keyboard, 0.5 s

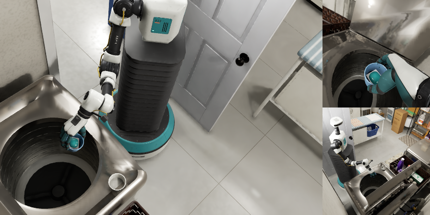R -133 1529 669, -1 95 -31, -73 -22 -65, 69, tips 15 6 125, 21 90 125, 4 89 125, -13 84 122, -27 86 109. Camera 1641, 15 86 50, 99 -17 0

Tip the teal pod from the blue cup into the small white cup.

> d64 f3 s67 i9 q17 j9 x15
